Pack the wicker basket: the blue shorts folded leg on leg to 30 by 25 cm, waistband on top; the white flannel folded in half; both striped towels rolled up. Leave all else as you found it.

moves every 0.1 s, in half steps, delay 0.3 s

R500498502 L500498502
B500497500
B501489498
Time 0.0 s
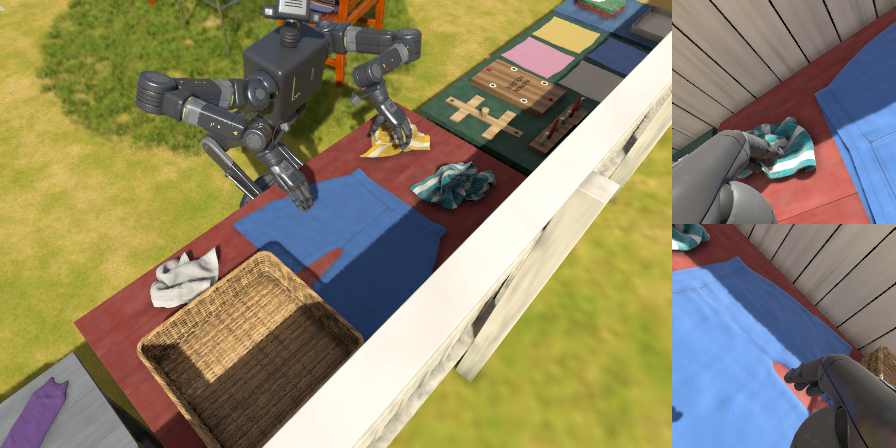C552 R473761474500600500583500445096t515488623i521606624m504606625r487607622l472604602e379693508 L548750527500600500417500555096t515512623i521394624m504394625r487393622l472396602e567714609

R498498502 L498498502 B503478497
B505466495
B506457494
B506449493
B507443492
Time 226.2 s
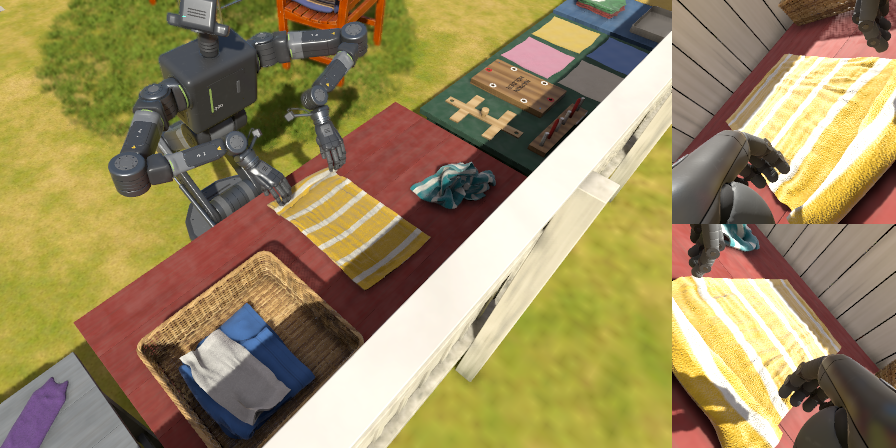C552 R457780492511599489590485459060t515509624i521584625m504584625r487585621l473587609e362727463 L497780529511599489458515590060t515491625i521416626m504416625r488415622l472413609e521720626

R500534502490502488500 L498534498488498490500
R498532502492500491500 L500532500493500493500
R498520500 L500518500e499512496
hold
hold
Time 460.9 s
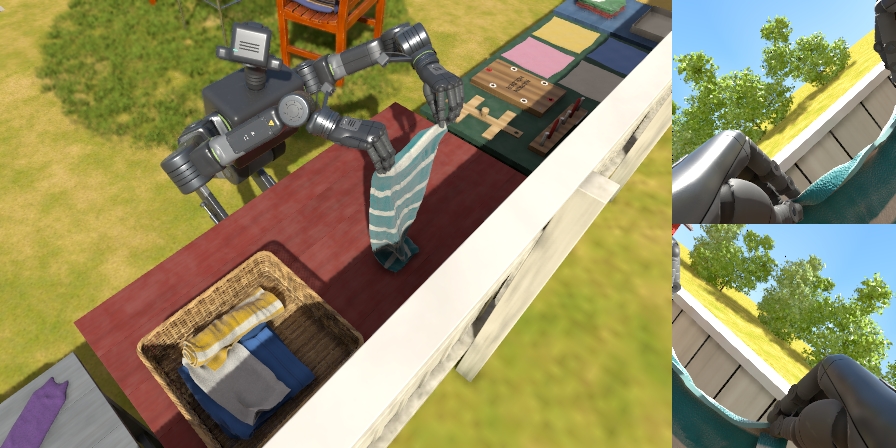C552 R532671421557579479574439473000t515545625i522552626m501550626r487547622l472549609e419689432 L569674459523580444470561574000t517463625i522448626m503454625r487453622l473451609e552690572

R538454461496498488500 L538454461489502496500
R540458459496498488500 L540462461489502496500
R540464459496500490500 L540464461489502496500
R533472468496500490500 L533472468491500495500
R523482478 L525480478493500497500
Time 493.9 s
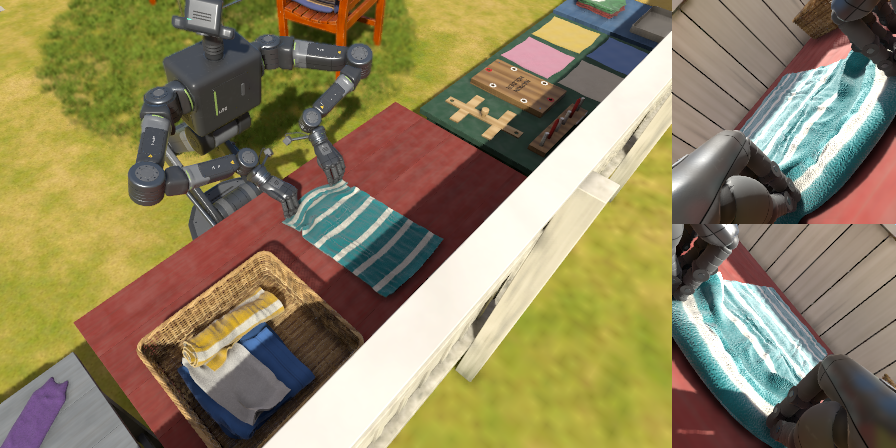C552 R469790483524594476587468463000t514544624i522548625m506547626r488547622l472549609e373733459 L502790516524594476460532586000t514453624i522450626m504453626r488453622l473451609e525733612

L500500500
R500500500
L500500500
hold
R500500500
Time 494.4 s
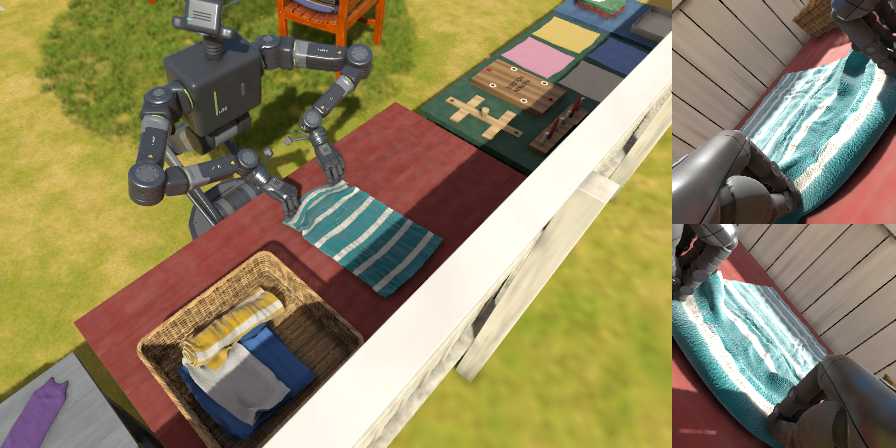C552 R469790483524594476587468463000t514544624i522548625m506547626r488547622l472549609e373733459 L502790516524594476460532586000t514453624i522450626m504453625r488453622l473451609e525733612

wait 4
R497498505 L495498505
R493496507502500502500 L491498510
R488494512 L485494517503500504500
R483490517505500505500 L479492520505500505500
R479488522510500509500 L477488522510500509500
R479484520512500512500 L477486522512500512500
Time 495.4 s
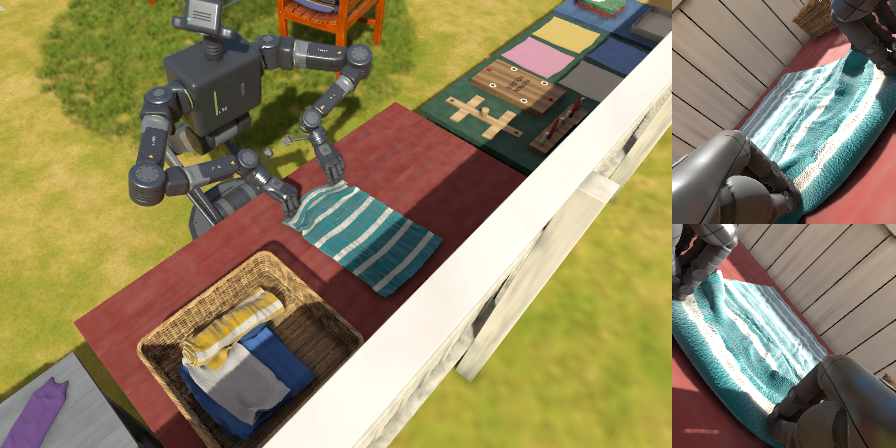C552 R469791483524594477587469463000t514544624i522548625m506547626r488547622l472549609e372733459 L501791517524594477460532586000t514453624i522449626m504453625r488453622l473451609e525733612

R483486517512500512500 L483486517512500512500e500474502
R488488512508500509500 L486488513510500509500e502478502
R493494507505500505500 Le499488496
L496496503502500502500
Rt501499500i499502500m498503499r500504500l501504500 Lt501504500i499500500m500496500r500496500l500496500
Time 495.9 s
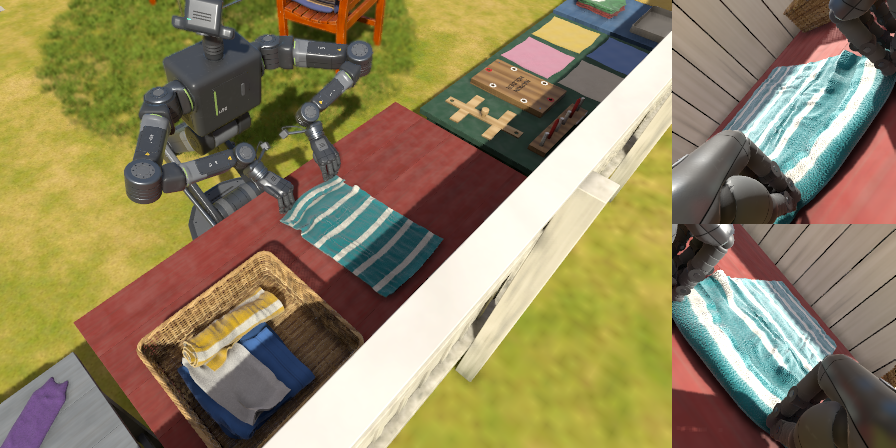C552 R465788488517597483589477461000t514544624i522548625m506547626r488547622l472549609e371730459 L496789522517597483458522588000t514453624i522449626m504453625r488453622l473451609e525730613

hold
Rt501506498i499498499m499501499l500503500 Lm500497500r500497500
Rt503519493i498489496m500496498 Lt501493497i500505498m500500499
Rt502513495i499493497m500497499 Lt501491497i500506498m500502499
Rt501501499i500497499m500499500 Lt501496499i500503499m500501500
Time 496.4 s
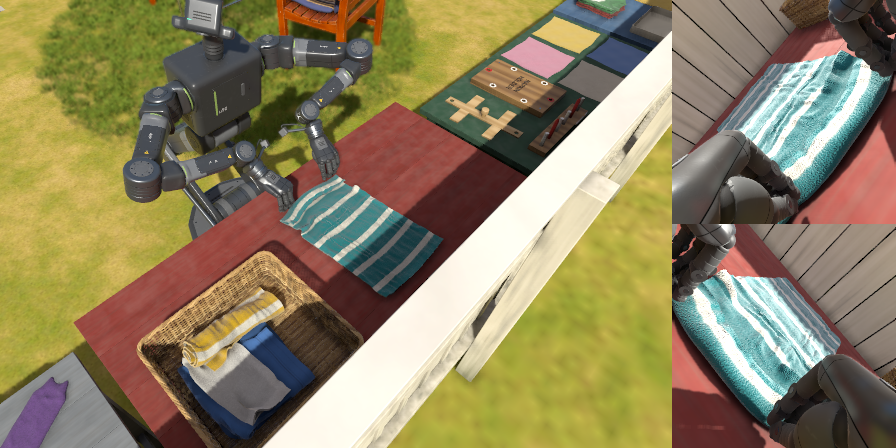C552 R464788488515598486590480461000t514542624i522551626m504550625r488550622l473552609e371729459 L495788522515598486458520588000t515457624i521448626m504451625r488450622l473448609e525728613

Ri500498499m500499500
Rt501501499 Lt501497499i500502499
Rt500503499 Lt500497499
hold
hold
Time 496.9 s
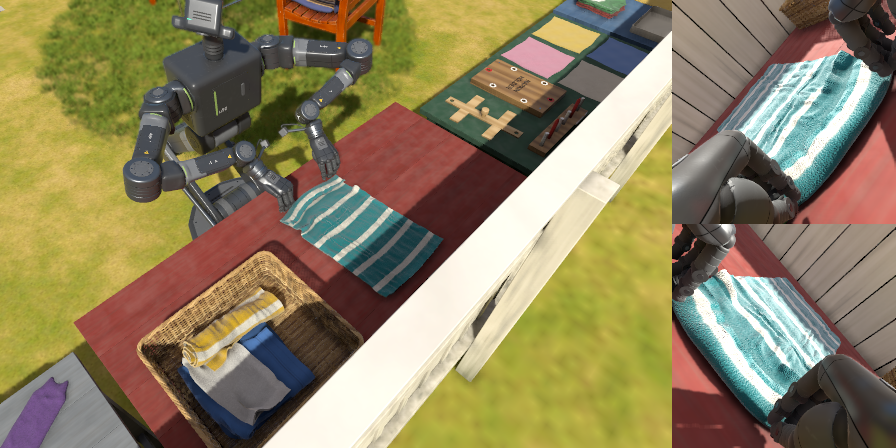C552 R464788488515598486590480461000t514543624i522552626m504550625r488551622l472553609e371729459 L495788522515598486458520588000t514457624i522448626m504450625r488449622l473447609e525728613

Li499503499
hold
hold
Lt501497499
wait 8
R500496500t500499499i500501500m500503500r499503500l500503500 L500498500t500500499i500499500m500498500r500497500l499497500
R502496498t500488501i501512502m500511501r500508500l499508501 L502496500t500512501i501489502m500489501r500492500l499490501
R505494495t500476501i501519501m500521501r500518500l500522500 L504496497500500502500t500523501i502479501m500479501r500480501l499483501
R507494495502500502500t500476500i500519500m500523500r500522500l500519500 L505494495t500524500i500479499m500477500r500478500l500482500
R507494495i499515499r500516500l501512500 L507494495i499484499m500485499l501489500
R507496495t501494500i499508499r500509500l501507499e506490501 L507496493502500502500i498493499l501491499
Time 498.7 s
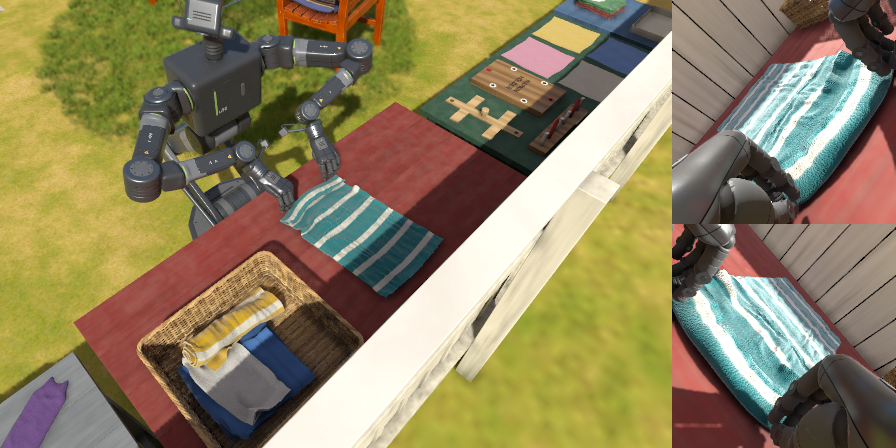C552 R464788488515598486590480461000t514540623i522555626m504554625r487554622l472556610e371729459 L496788522515598486458520588000t514460624i522445626m504446626r488446622l472443610e525728613

R507498493500500502500 L507498493
R509500492 L507500493t501500500i499501499r500499500l500496499
R507502493502500502500 L507502495500500502500
R505504495502500502500t500501500i500499500 L507504495502500502500
R504504497 L504506497
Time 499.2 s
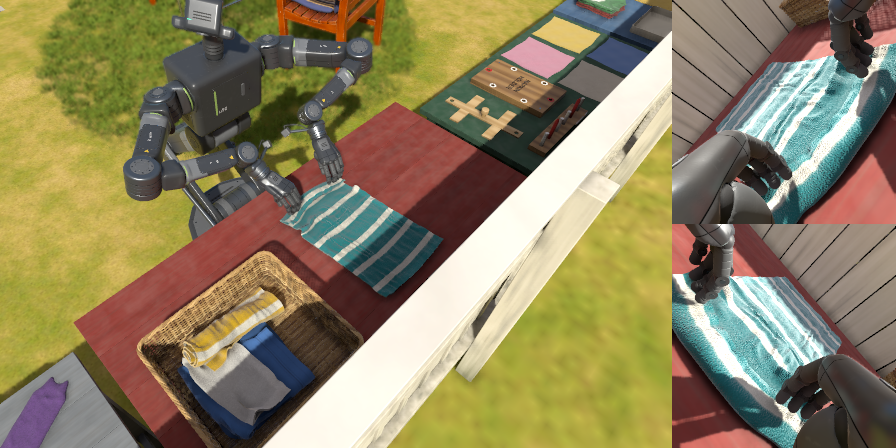C552 R466787486514598487590482461045t515517624i521577626m504576625r488577622l473578609e372727459 L497787520514598487457518589045t514483624i521423626m504424625r488424622l473423610e525728612

R502506500 L500506498
R500508502 L498508502
R498510500 L500508502
R498510500 L500510502
R498510500 L500510500
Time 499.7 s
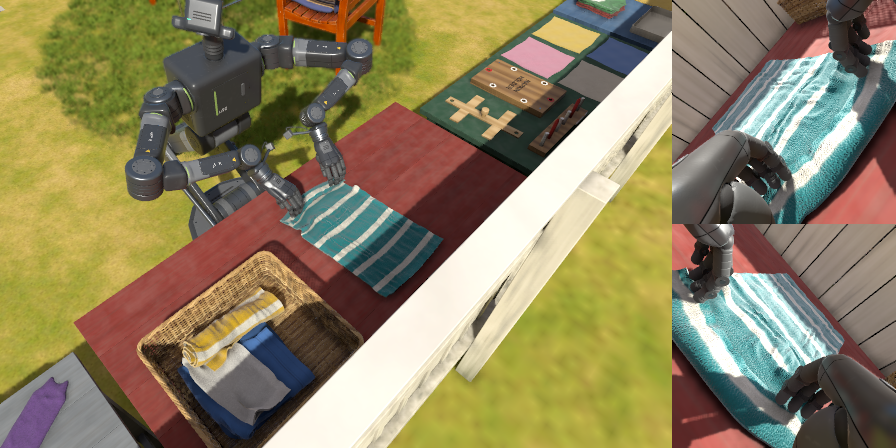C552 R467789485513598488590484460044t515518624i521576626m504576625r488577622l473579609e373727459 L499789519513598488457516589044t515483624i521424625m504424625r488424622l472421609e525728612

R498508502 L498508500
R498506502 L498506502
hold
Rt501499500 Lt501500501
hold
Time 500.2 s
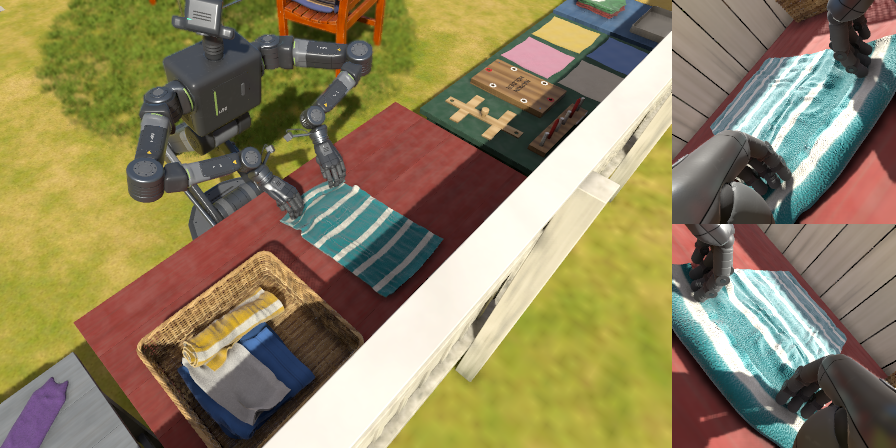C552 R467791485513598488590483460043t514518624i521576626m504576625r488577622l473579609e373729459 L499791519513598488457516589044t515483624i521424625m504424625r488424622l472421609e525730612

hold
Rt501504501i500494500m500495500r500494500l500494500 Lt501495500i500504500m500505500r500505500l500505500
hold
Ri500493500m500495500r500494500l500495500 Li500504500m500505500r500505500l500505500
Rt501506500i500493500m500495500r500494500l500495500 Lt501495500i500504500m500505500r500505500l500505500
Rt501507500i500493500m500495500r500494500l500495500 Li500504500m500505500r500505500l500505500
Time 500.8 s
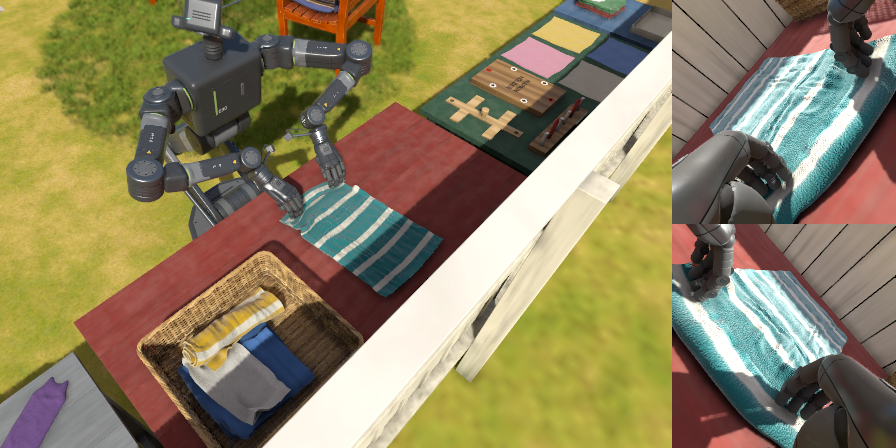C552 R467791485512598488590484460040t514519624i521573626m504574625r488574622l473575609e374729459 L498791519512599488457516589040t514482624i521426625m504427625r488426622l472424609e525730612

Ri500493500m500495500r500494500l500495500 Lt501495500i500504500m500505500r500505500l500505500
Rt501507499i500492499m500495500r500494500l500495500 Lt501495500i500504500m500505500r500505500l500505500
Rt501508499i500492499m500495500r500494500l500495500 Lt500494500i500504500m500505500r500505500l500505500
Ri500493500m500495500r500494500l500495500 L500506500i500504500m500505500r500505500l500505500
Rt500505500i500494500m500495500r500494500l500495500 Lt500494500i500505500m500506500r500505500l500505500
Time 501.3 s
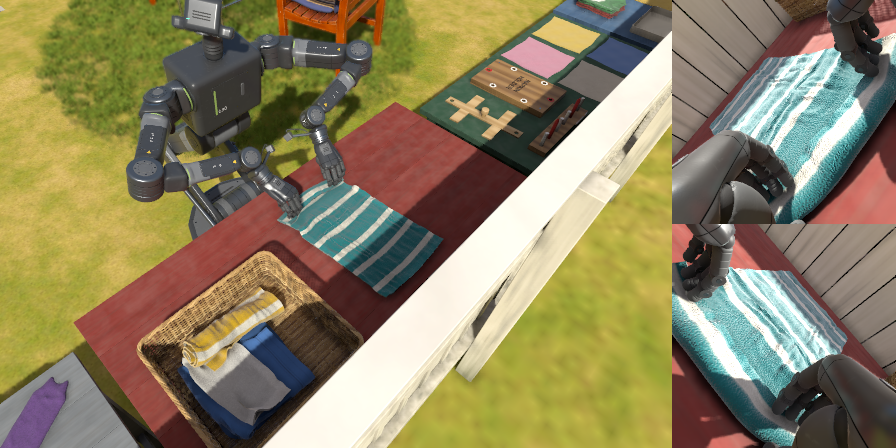C552 R467791485512598488590484460024t514525625i521562626m504565625r488563622l472567609e374729459 L498791519513599488457516589029t515478625i521433625m504435625r488435622l472433609e525730612

Rt500505500i500493499m500494500r500494500l500495500 Lt501494500i500505500m500506500r500505500l500505500
Rt500506500i499491499m500494500r500494499l500495500 Lt501493500i500505500m500506500r500505500l500505500
Rt500507499i499497499m500494499r500494499l500495500 Lt501493500i500505500m500506500r500505500l501505500
Rt500504499m500493499r500494500l500495500 Lt501492499i500506500m500507499r500505500l501505500
Rm501493499r500495500l500495500 Lt501492499i500506500m500507499r500505500l500505500
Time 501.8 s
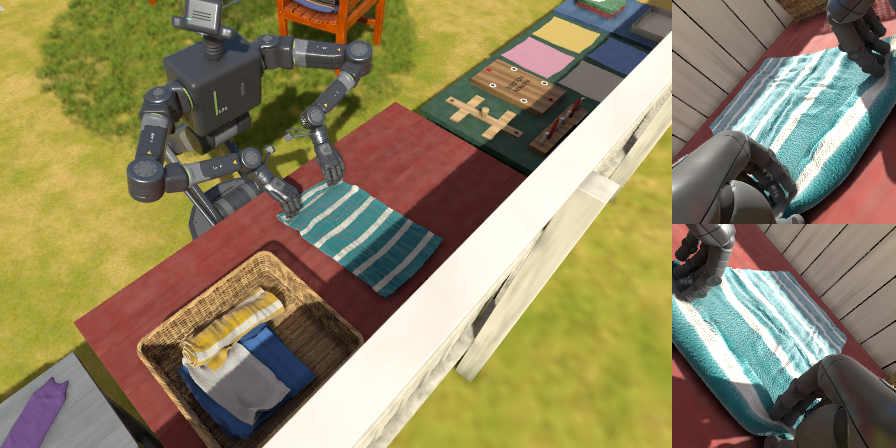C552 R467791485513598488590483460013t515530625i522556626m504559626r487555622l472559609e374729459 L499791519513598488457516589018t514473625i521438626m504441626r488442622l472440609e525730611

R498504500m501493499l501495500 Lt500493499i500507499m500502499r500505500l500505500
Rt501511497i500494498m501496498l501496500 Lt500493500i500508499r500506500l500505500
Rt503525492i499487495m500493496 Lt501493500i500508499
Rt504537484i498480491m501490494 Lt501496499i500504499m500503499
Rt504538482i498479490m501489494l500499500 Lt502482494i499512496m500508498l500501500
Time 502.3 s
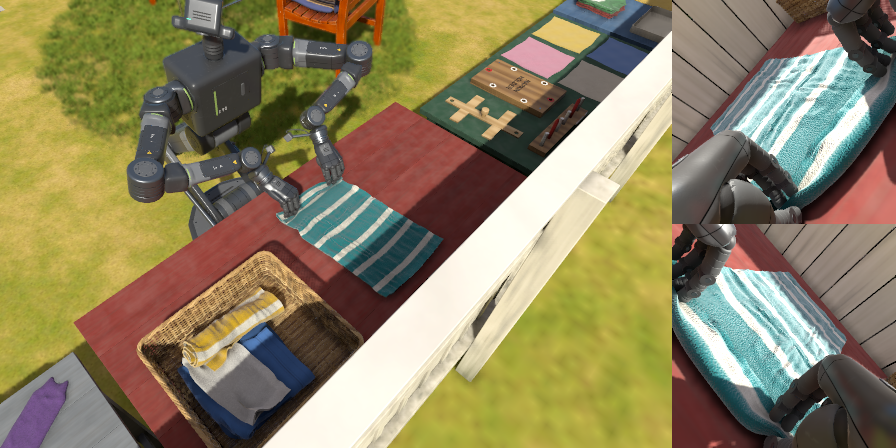C552 R468791485513598487590483460011t515529625i521555626m504554627r487548622l472552609e374729459 L499791519513598487457517589005t514465625i521444626m504446626r488450622l472448609e525730611

Rt504537482 Lt504468486i499519492m501512495
Ri495480491l500499500 Lt506460480i498524489m501514494
Rt504537482m500488494
Ri497478490
Rm501487494 Lt506462480
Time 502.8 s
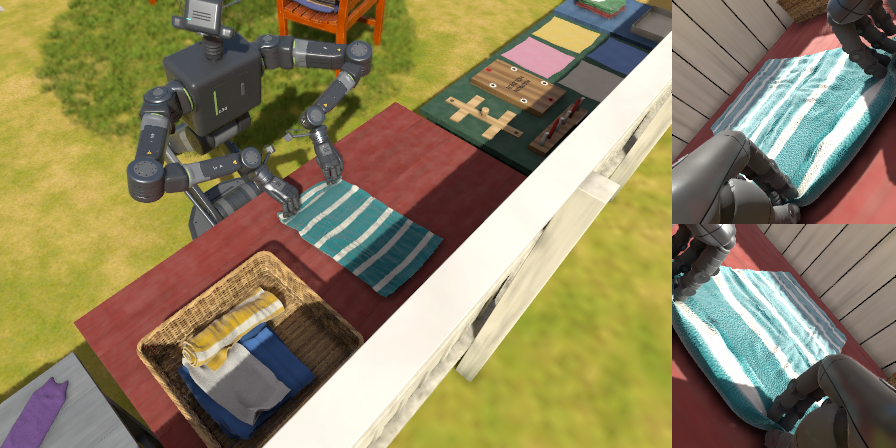C552 R467791485513598487590483460005t516535624i523554626m505554626r487548622l473549609e374729459 L499791519513598487457517589001t513463625i518447626m504447626r488453622l472451609e525730611

Rt505538482i498477490 L501506504t506461480i497524489m503513494
hold
Rt505538481
Ri498477489m500486493 Lm498513493
Rt505539480 L498508502
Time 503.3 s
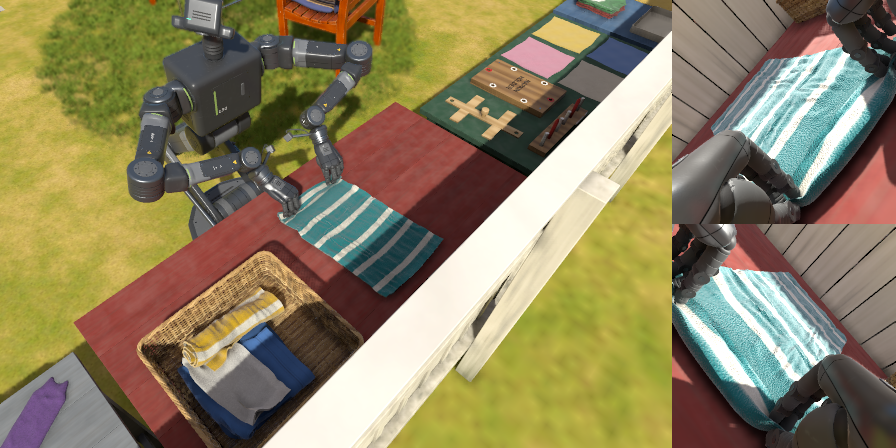C552 R468791485513598487590483461004t515534625i521553626m505554626r487548622l473549609e374729459 L499791519513598487457517589000t515462625i522447626m507448626r488453622l472451609e525730612

R498506500 Lt505461479
Lt506460479m503513493
hold
R498506500
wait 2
L503508504
R500506498
hold
Li496524489
hold
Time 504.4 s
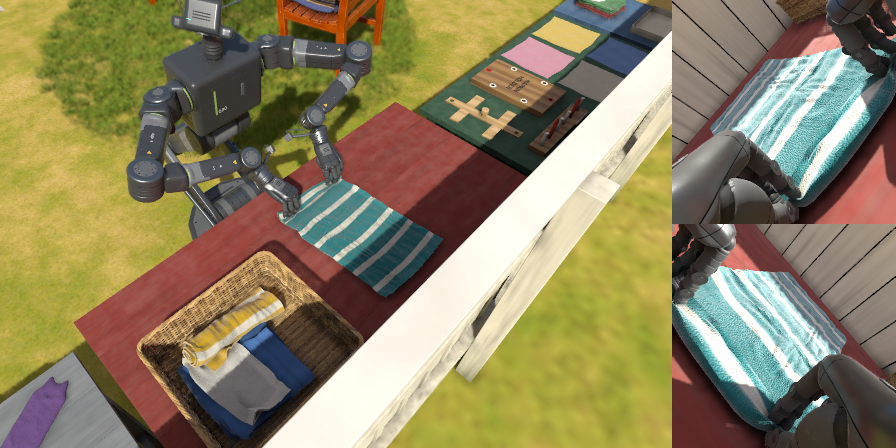C552 R468791485513598488590483460004t516534625i521553626m507553626r487548622l473549609e374729459 L499791519513598487458517589000t512461625i522448626m501449626r488453622l472451609e525730611

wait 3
R494500503502500502500 L497500507502500502500
R491494508503500504500 L494494511503500504500e501486504
R489488510505500505500 L492488513505500505500
R491480510505500507500 L492482512507500507500
R493476505508500509500 L495478507510500509500m504513494
R496476503510500511500 L496476503510500511500
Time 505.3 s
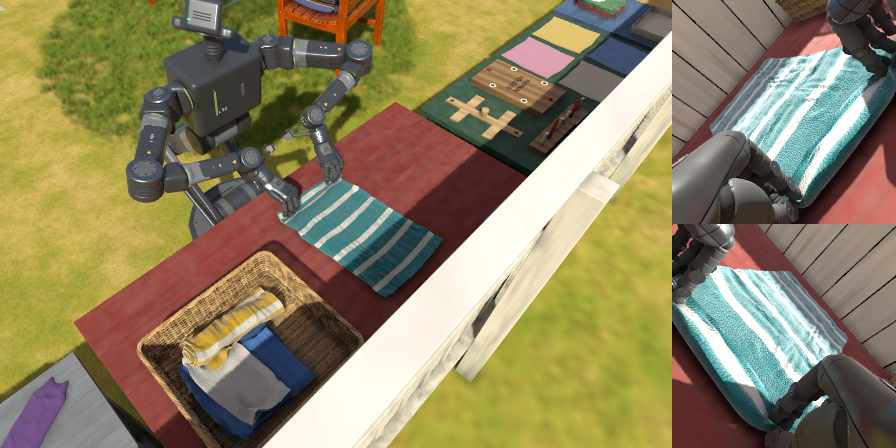C552 R467790486512599489590485460004t516534625i521553626m507553626r487548622l473549609e373729459 L498790519512599488457516589000t512461625i523448626m501449626r488453622l472451609e525729612

R498484502 L498482502507500507500
L498490502505500503500i496523489m504514493
R498498502500500502500
Re504492501
hold
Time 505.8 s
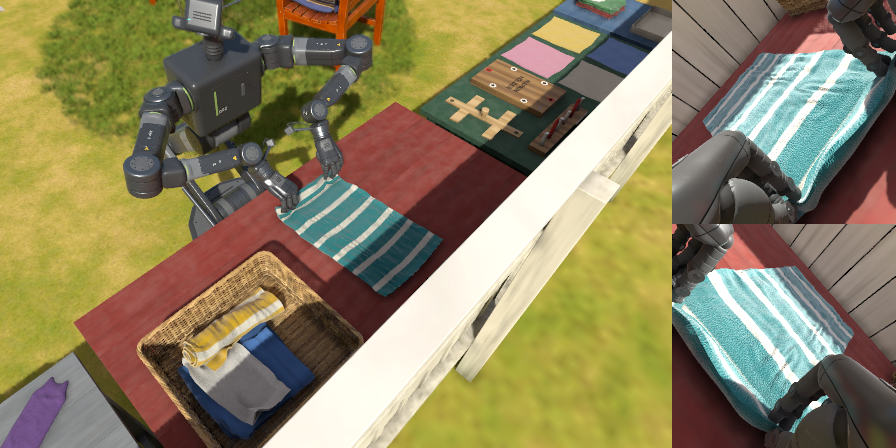C552 R466786487506600495591493460004t516534625i521553626m507553626r487548622l473549609e373725459 L497786521505600495457507590000t512461625i523449626m501449627r488453622l472451609e525724612

hold
hold
R500496500505500503500 L502498498503500504500
R504494497507500507500 L504496497507500507500
R507492493512500512500 L507494493512500512500
R510492488515500516500 L509492490515500516500
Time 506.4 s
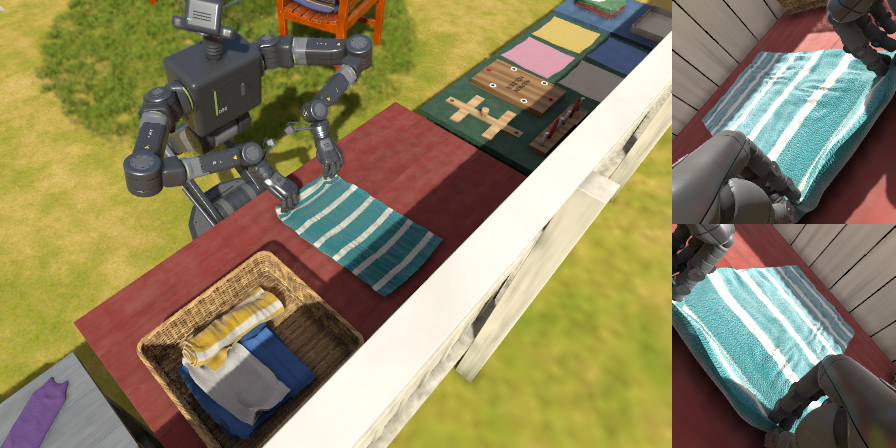C552 R466786487505600495591493460004t516534625i521553626m507553626r487548622l473549609e374724459 L497786521505600495456506590000t512461625i522449626m503449627r488453622l472451609e525724612

R512492488519500519500 L512492488517500519500
R514492487520500521500 L514490487519500519500
R514494486520500521500 L514494487522500521500
R516496485520500521500 L516496485522500521500
R515498483522500521500 L516500485520500521500
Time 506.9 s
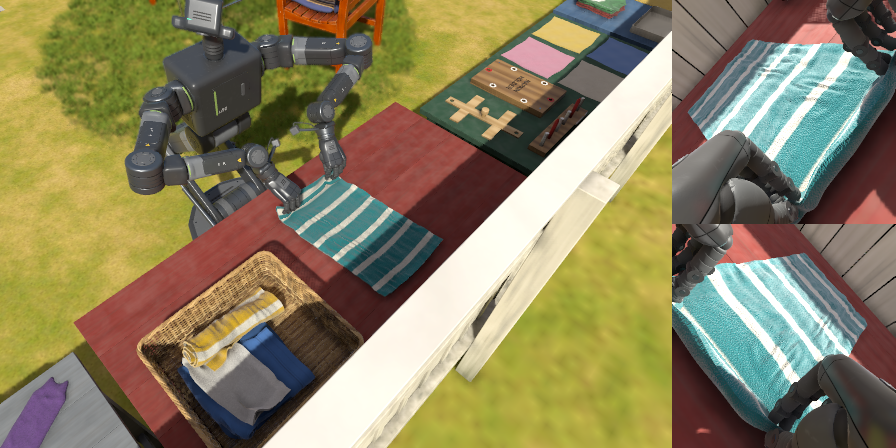C552 R467785485495600505591507459004t516534625i521552626m507553626r487547622l473549609e376721460 L499785519495600505456493590000t512461625i522449626m503449627r488453622l472451609e524722610

R517498483522500521500 L515498483520500521500
R517500483520500521500 L515500483520500521500e491504461
R517500483520500521500e546504510 L517500483520500521500e489504457
R517500483520500521500 L519500483519500519500
R517500481520500521500 L519500483519500519500
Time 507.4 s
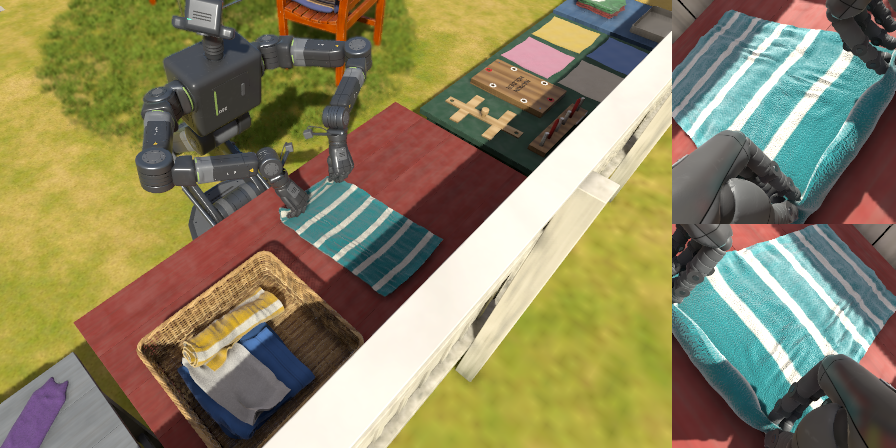C552 R471785482478595522588529463004t516534625i521552626m507552626r487547622l473549609e383721461 L502785516478595522460471587000t512461625i522449626m503449627r488453622l472451609e523722603

R517504483520500521500 L517504483521500519500
R519508481520500521500 L519508483522500521500
R519510483519500519500t504540480 L519512481520500521500
R517514483517500519500 L517514483517500519500
R512512488514500514500 L512510488514500514500
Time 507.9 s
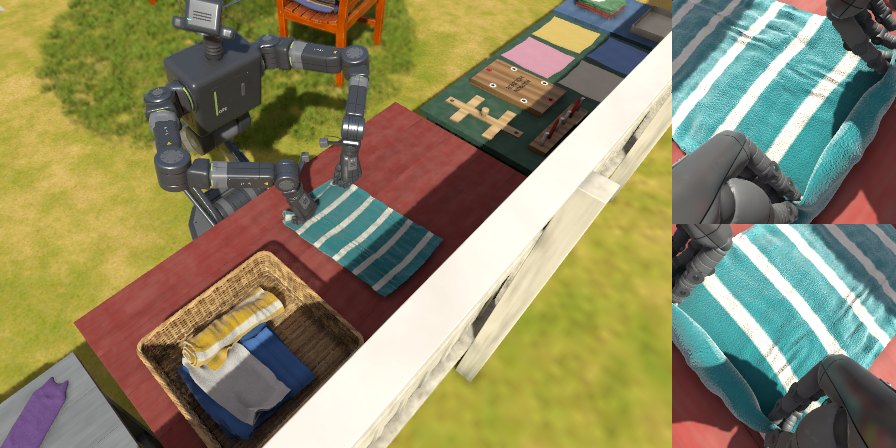C552 R474785478462585537581550469003t516534625i521552626m507552625r487547622l473549609e394723464 L506785512462585537466450580000t512461625i522449626m503449627r488453622l472451609e520724593

R509508492510500511500 L507506493510500509500
L504502497505500505500
R500500500
hold
hold
